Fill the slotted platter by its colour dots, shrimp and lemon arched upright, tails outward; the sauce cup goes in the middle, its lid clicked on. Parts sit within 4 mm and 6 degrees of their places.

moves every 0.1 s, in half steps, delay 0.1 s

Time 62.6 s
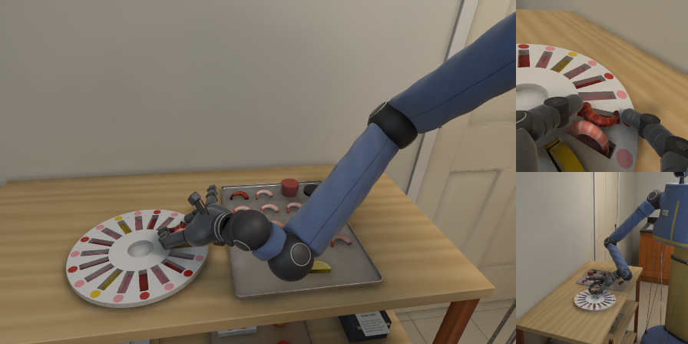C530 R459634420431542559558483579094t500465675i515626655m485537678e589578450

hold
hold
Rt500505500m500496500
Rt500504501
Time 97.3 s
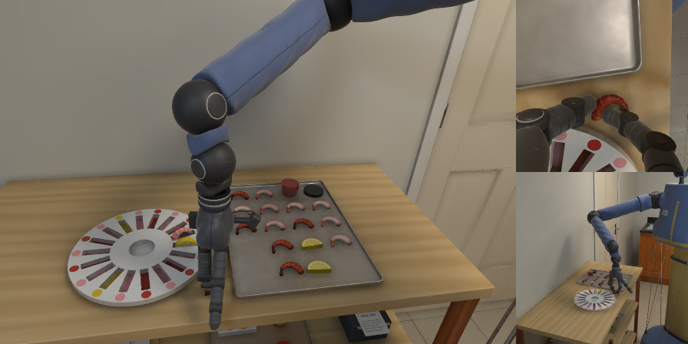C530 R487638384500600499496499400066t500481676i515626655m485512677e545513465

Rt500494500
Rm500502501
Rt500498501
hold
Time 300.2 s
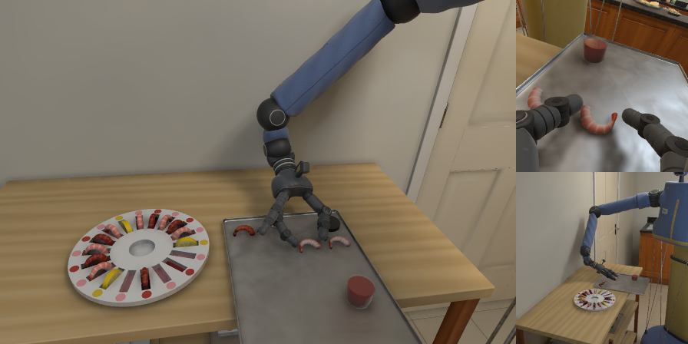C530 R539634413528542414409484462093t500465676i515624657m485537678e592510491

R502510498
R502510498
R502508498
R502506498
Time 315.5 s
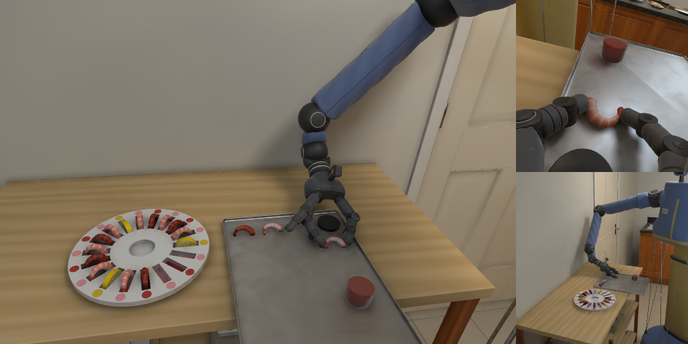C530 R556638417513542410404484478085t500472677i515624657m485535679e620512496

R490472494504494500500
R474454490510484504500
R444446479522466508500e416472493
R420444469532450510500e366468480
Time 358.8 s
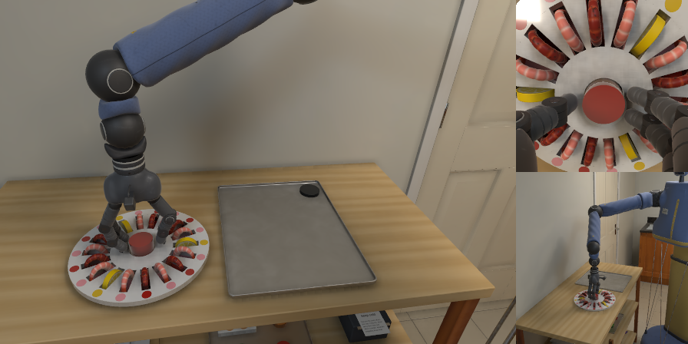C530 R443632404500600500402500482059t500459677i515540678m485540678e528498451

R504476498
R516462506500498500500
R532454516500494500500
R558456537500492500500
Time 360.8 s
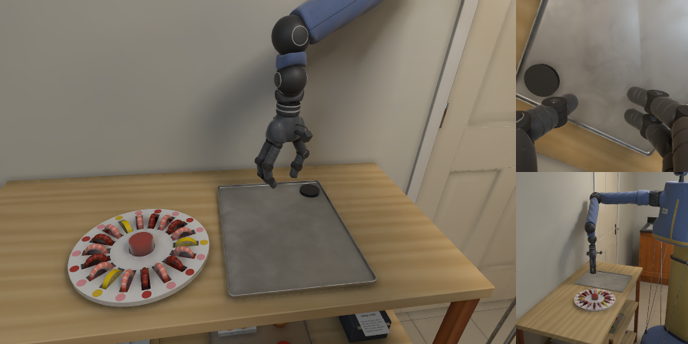C530 R530622463500600500419500442059t500459677i515540678m485540678e615481500

R591524559500486500500e598504509
R573530547500490500500e572502505
R552530533502494500500e544510501
R526526516
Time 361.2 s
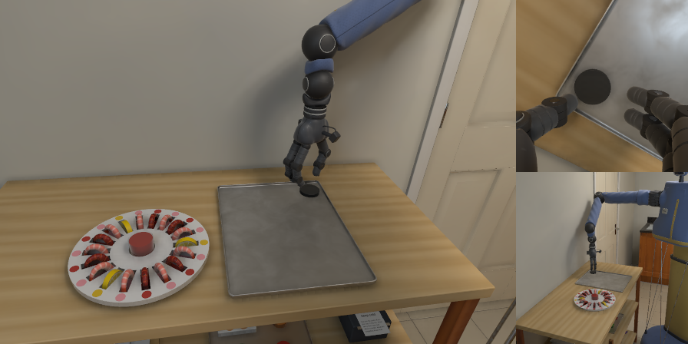C530 R545628473500600499424499435059t500459677i515540678m485540678e629481502

R510518504
R500508498500500500500
hold
R502496496
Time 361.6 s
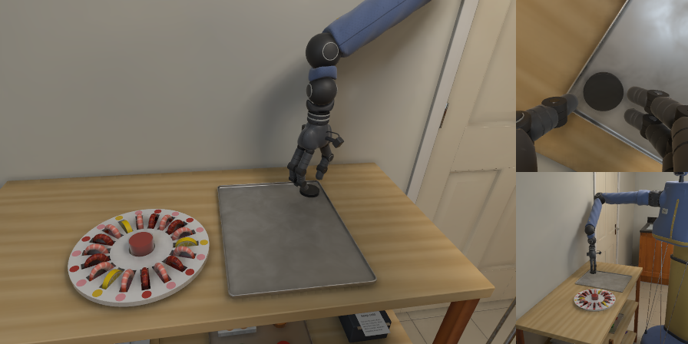C530 R547631475500600500424500435059t500459677i515540678m485540678e632483502

hold
hold
hold
R500498496t500505500i500495500m500495500
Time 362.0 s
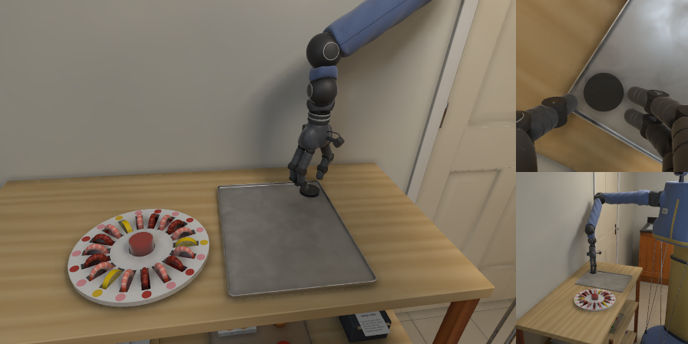C530 R547631475500600500424500435059t500459677i515540678m485540678e632483502

R500498492
R500500492t500505500i500495500m500495500
R502502494i500499500m500499500
R502506496t500505498i500496499m500497499
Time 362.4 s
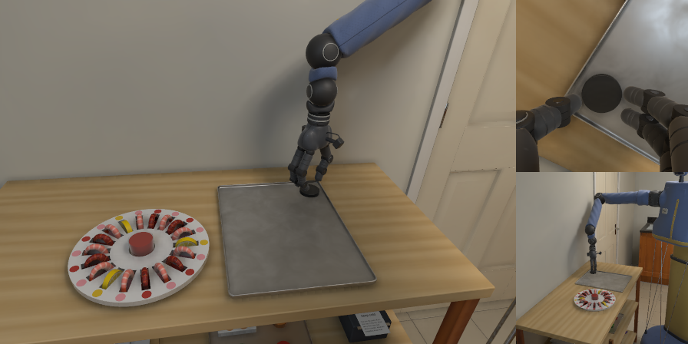C530 R547632474500600500424500435049t500464677i515535678m485535678e631484501

R502508498t500503500i500498500m500498500
R500508498t500505499i500496499m500496499
R500508498t500501500i500499500m500499500
R500508498t500498500
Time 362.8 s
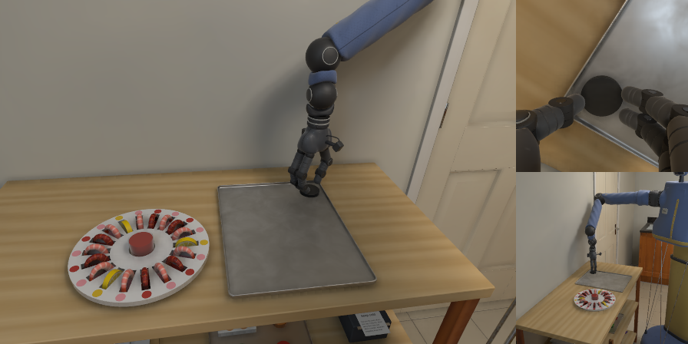C530 R547634474500600500424500435042t500468676i515532678m485532677e631484501

R502506498
R502502496
R502500496
R500502496
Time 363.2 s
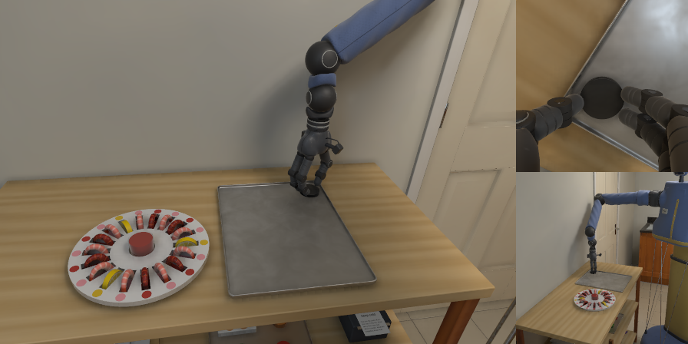C530 R547636474500600500424500435044t500466676i515532678m485533678e630485501

R500502498
R500502498
R500496498
R502492496t500500501
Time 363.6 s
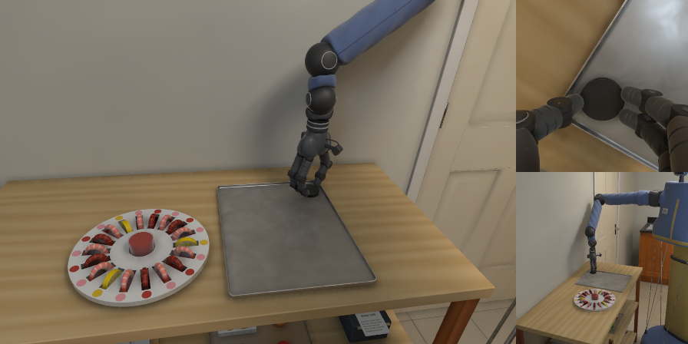C530 R547637474500600500424500435044t500466676i515533678m485533678e630486501

R502494496
hold
hold
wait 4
R500498498
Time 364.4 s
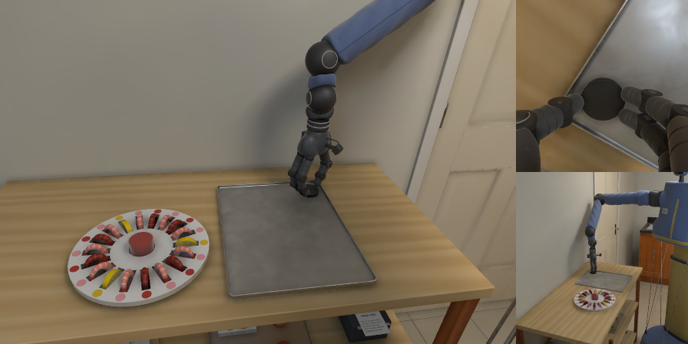C530 R547636474500600500424500435044t500466677i515533678m485533678e630486501

R500500498
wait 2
Rt500501500i500497501m500497501
Ri500495501m500495501
Rt500505499i500498500m500498500
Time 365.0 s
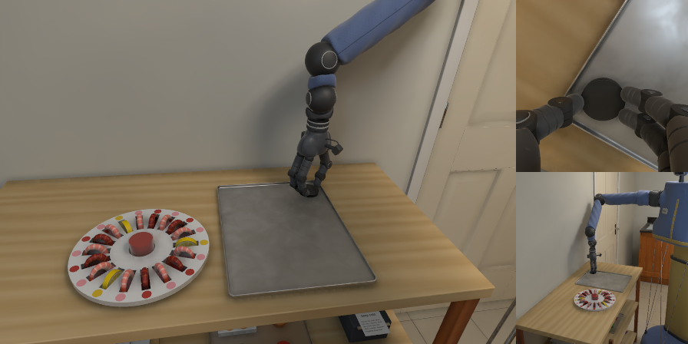C530 R547636474500600500424500435044t500466677i515532678m485532678e630486501

R502500498t500506498i500498499
Rt500509498i500497499m500497499
Rt500506499
hold
Rt500502500i500497499m500497499
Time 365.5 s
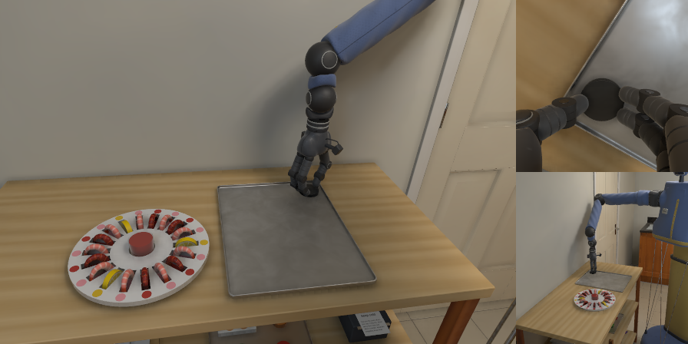C530 R547636474500600500424500435034t500473675i515529678m485530678e630486501

Rt500503499i500496499m500496499
Rt500504499
Rt500505499i500495499m500495499
Rt500506499
R502498496i500494499m500494499
R502496496t500507498
R500486496
R494472494
R478458482
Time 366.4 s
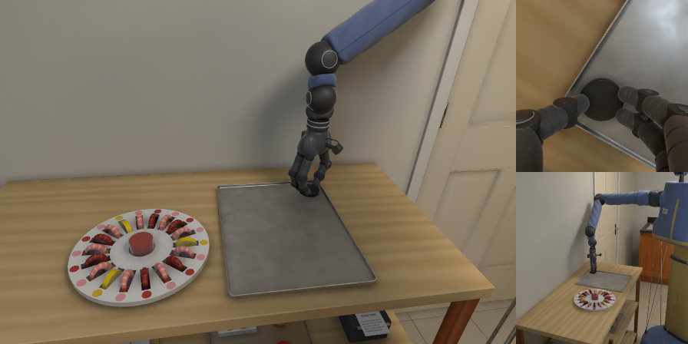C530 R547635474500600500424500435034t500473676i515529678m485529678e631485501

R460450467502500498500
R435452451e428486495
R417458441502500496500e402488491
R411468435e390492485
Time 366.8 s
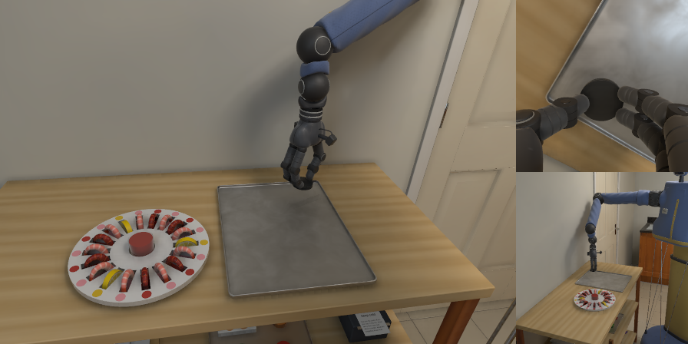C530 R538626468500600500424500435034t500473676i515529678m485529678e623482501

R407474433502500498500
R407480433502500498500
R409486431502498498500
R407488431502498498500e384500463
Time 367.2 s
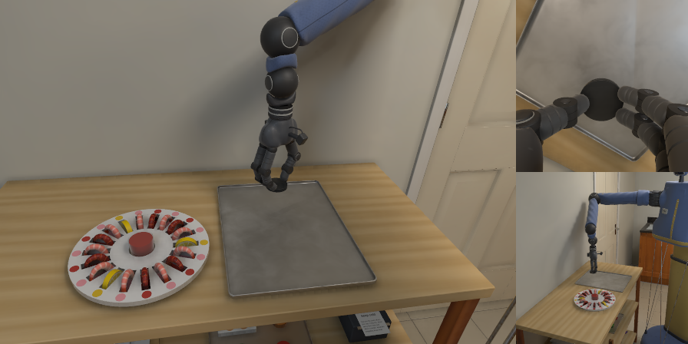C530 R518621455502600502424503435034t500473676i515529678m485529678e598481497

R405488431502500498500
R405488431502500498500
R407490431502500498500
R405488431e397504443
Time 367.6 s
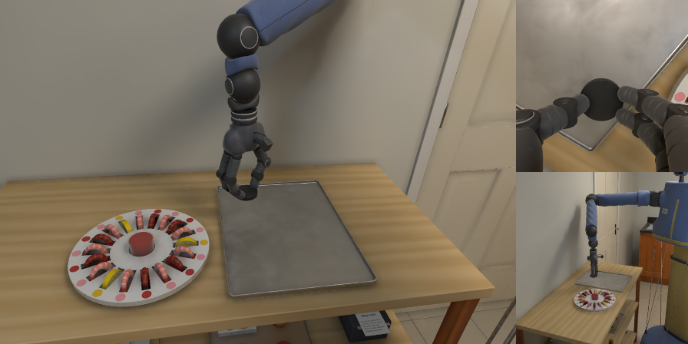C530 R495619438505600503425506435034t500473676i515529678m485529678e568482485

R407490431504500498500e397502437
R407488431e401504433
R405490431e405508429
R405492433502500500500
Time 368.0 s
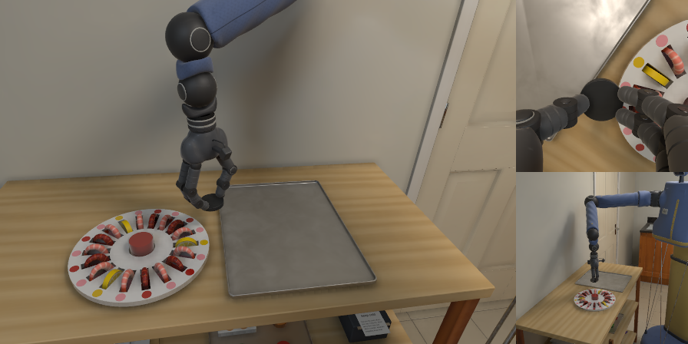C530 R476618426506600505425508435034t500473676i515529678m485529678e551482474

R407500431502500498500
R409506431504500498500
R411512433e417520407
R421516441502500500500e431520415
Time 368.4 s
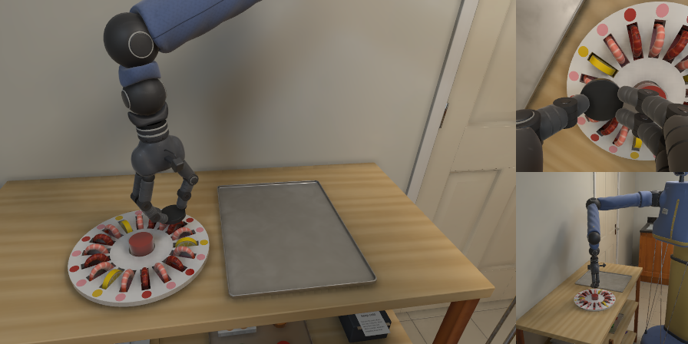C530 R456618412508599506425510435034t500473676i515529678m485529678e531485457

R439518455502500500500e447524427
R464518472
R484514488
R498506496
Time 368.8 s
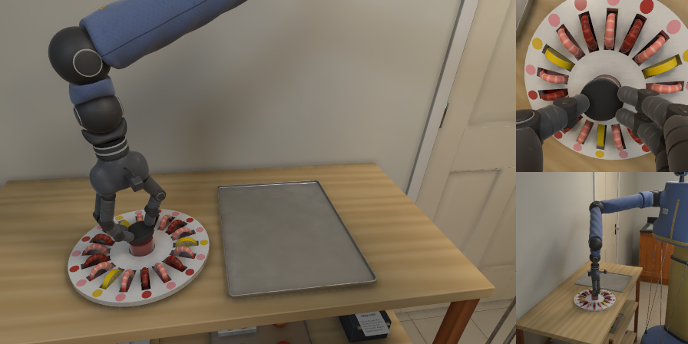C530 R441623402510599507425512435034t500473676i515529678m485529678e519489442

hold
hold
hold
R500502496
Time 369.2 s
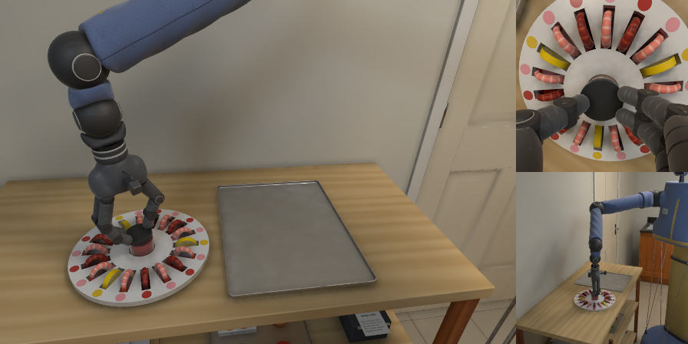C530 R441623402509599507425512435034t500473676i515529678m485529678e519490442

R500508498
R502508498
R502504500
R504500500
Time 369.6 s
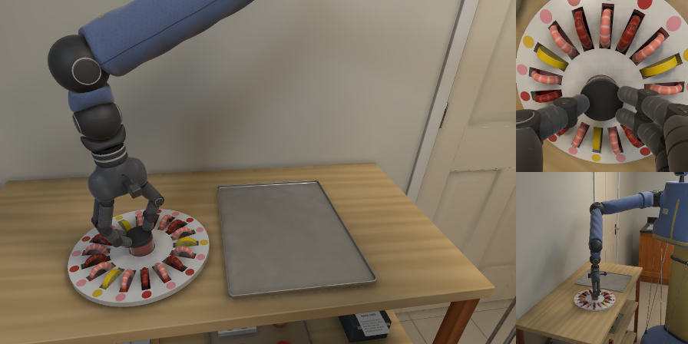C530 R441625402509599507425511435034t500473676i515529678m485529678e519491441

R506498500
R506498500
R504498500
R504498500498500504500
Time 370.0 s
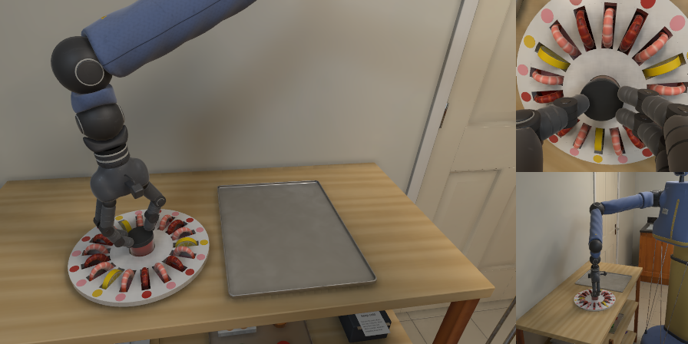C530 R442625403509599507425511435034t500473676i515529678m485529678e520491442

R506498500496500506500
R506498502494502508500
R504500502492502508500
R504500500492500508500
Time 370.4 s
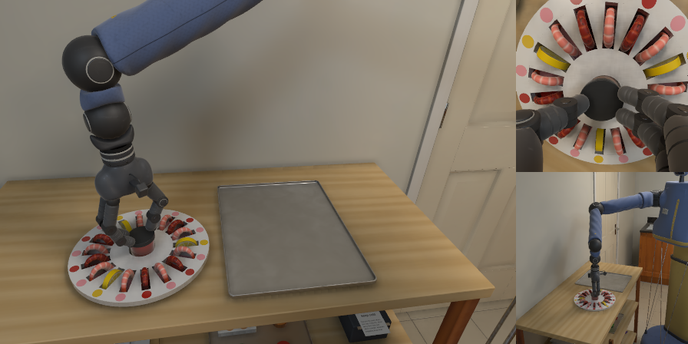C530 R442626403505600505424507435034t500473676i515529678m485529678e523491446

R504500500494500508500
R502500496
R500502496498500502500
hold
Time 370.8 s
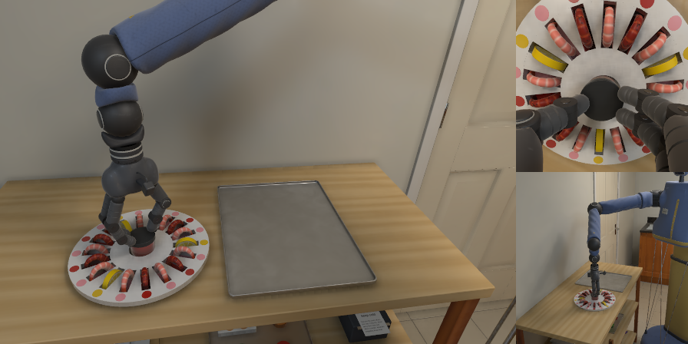C530 R443626404500600500424500435034t500473676i515529678m485529678e527493451

hold
hold
hold
R502504498
R502510498
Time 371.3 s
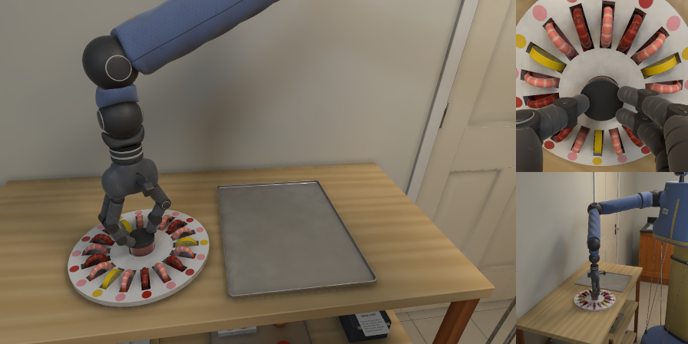C530 R443627404500600500424500435034t500473676i515529678m485529678e527493452

R502514498
R502516498
R502518498
R502520498
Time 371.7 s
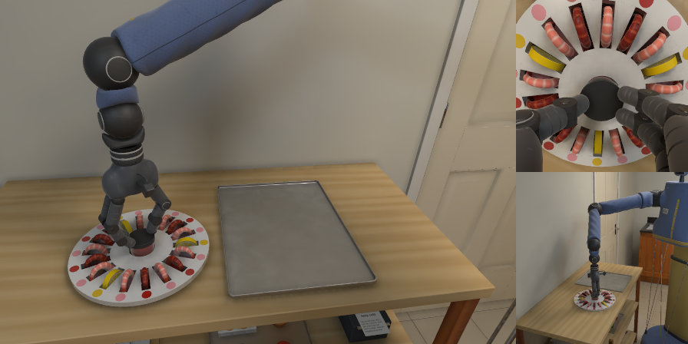C530 R443627404500600500424500435034t500473675i515529678m485529678e527493451

R502520498
R502522498
hold
hold
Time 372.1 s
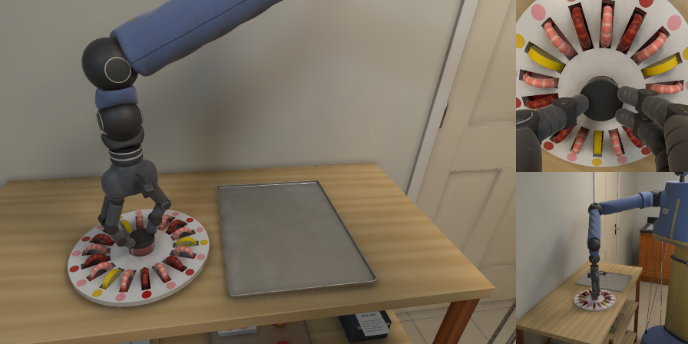C530 R442627403500600500424500435034t500472675i515528678m485528677e527494451

R502514498
R504508498
R504502498
R504496498
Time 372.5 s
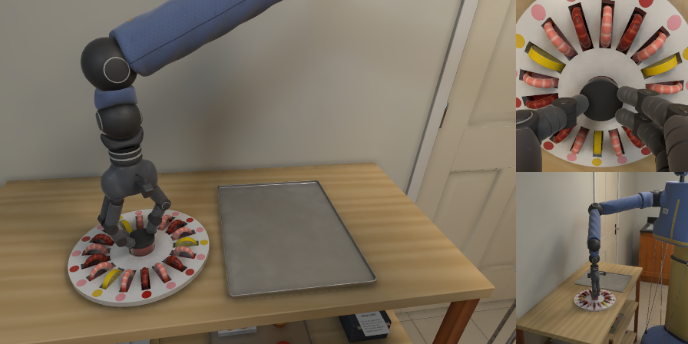C530 R442627403500600500424500435034t500472675i515528678m485528677e527494451

R502496498
R502496498
hold
hold
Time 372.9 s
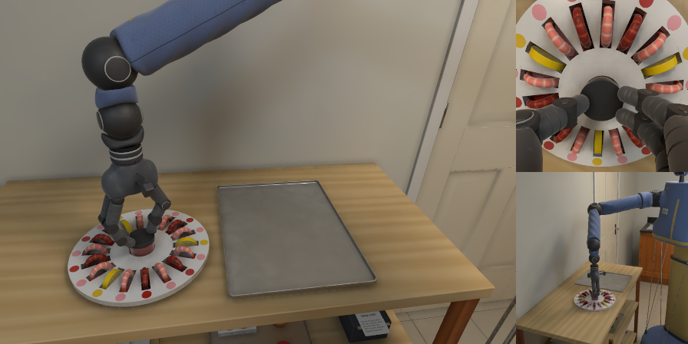C530 R442627404500600500424500435034t500473675i515529678m485529678e527493452

Ri500494498
Rt500502499i500498499m500498499
Rt500492501i500506500m500506500
Rt500486501i500512500m500511500
Rt500485501m500512500
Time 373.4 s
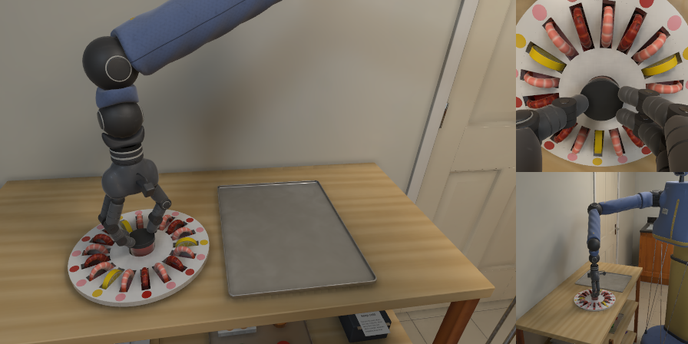C530 R443627404500600500424500435039t500470676i515531678m485531678e527493452

Rt500488500i500508500m500508500
Rt500496500
hold
Rt500501500
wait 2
R502488498t500492500i500509500m500509500
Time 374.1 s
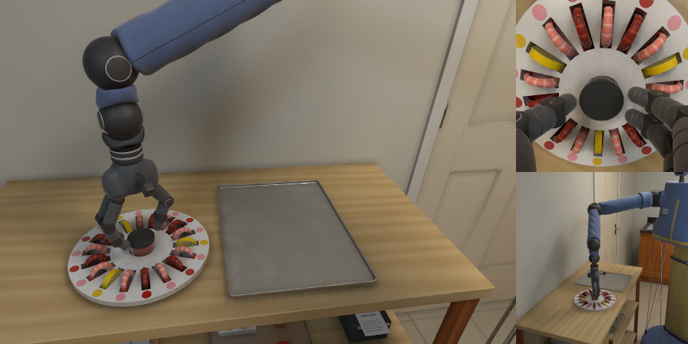C530 R443627404500600500424500435062t500457676i515541678m485541678e527493452

R502476496t500483500i500518500m500517500
R502458494500502500500t500476500i500524500m500524500
R504444486500506500500t500473500i500527500m500527500
R508436470500516500500t500473500i500522500m500527500e494470498
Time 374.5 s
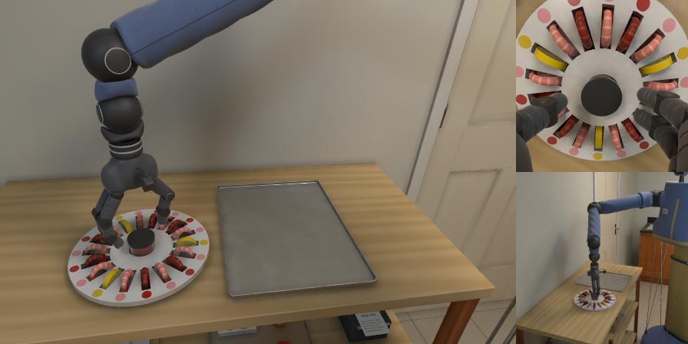C530 R443621403500600500423499436101t500437677i515561678m485561678e528489453

R513430452502526498500t500477501i500524500m500525500
R515426434502534498500t500487501i500516500
R519426424500542498500i500510499e478450480
R521428424500544500500t500496499e474416472
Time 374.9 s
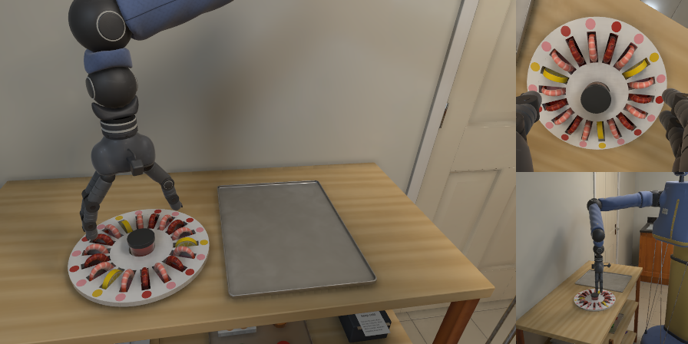C530 R445606392500600500411500454152t500411678i515589678m485590678e526480451

R521430428500540498500t500497499e476426472
R515442444500530498500t500498499i500501500e482444476
R512470464498518498500e486462480
R504482484498510500500e492474486
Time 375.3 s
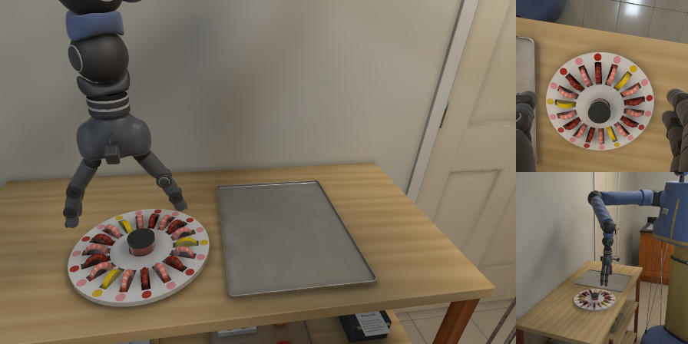C530 R449593379500600501402500479152t500408677i515591678m485590678e522466446

Re496494494
hold
R502498496
hold
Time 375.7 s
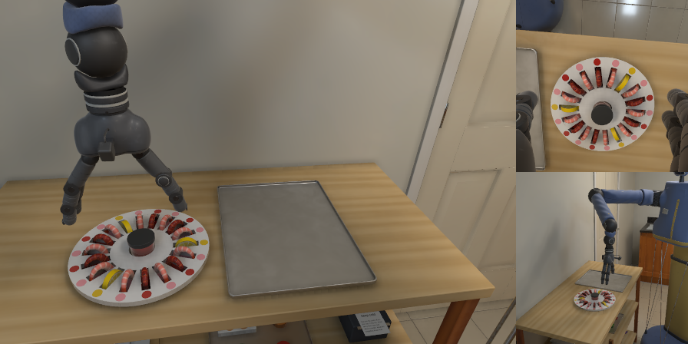C530 R449592378500600500402500482152t500408677i515591678m485590678e522465446

hold
hold
hold
R500498498
hold
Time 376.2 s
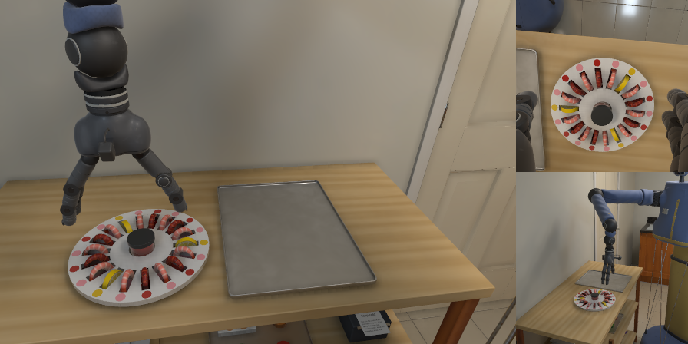C530 R449592378500600500402500481152t500408677i515591678m485590678e522465446

hold
hold
hold
hold
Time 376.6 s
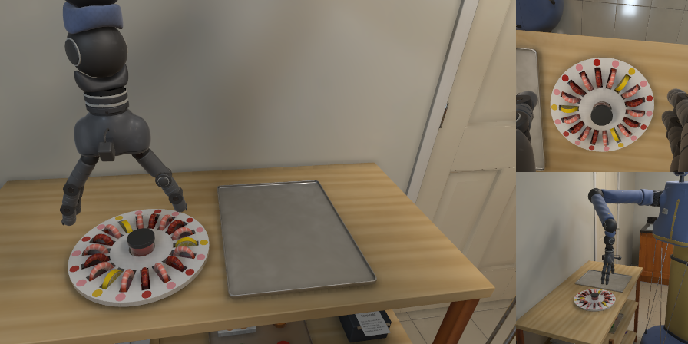C530 R449592378500600500402500481152t500408677i515591678m485590678e522465446

hold
hold
hold
hold
